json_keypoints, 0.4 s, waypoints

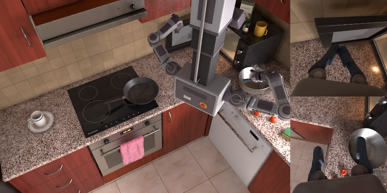R 316 -196 253, 32 69 -65, 94 -14 32, 72. L 474 469 292, 60 46 -66, 59 -81 -2, 0. Base. Camera -1021 -404 1536, 49 41 -77, 58 -81 -6
{"right": {"points": [278.1, -278.8, 330.8, 273.3, -189.4, 238.7, 359.6, -202.1, 267.7]}, "left": {"points": [401.4, 414.7, 371.1, 479.5, 461.3, 292.2, 467.7, 477.4, 292.6]}, "base": [0.0, 0.0, 0.000]}

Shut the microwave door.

{"right": {"points": [277.1, -278.1, 330.5, 272.1, -188.7, 238.3, 358.5, -201.4, 267.2]}, "left": {"points": [399.9, 415.3, 370.9, 478.1, 461.8, 292.1, 466.3, 478.0, 292.4]}, "base": [32.8, -11.4, -0.055]}
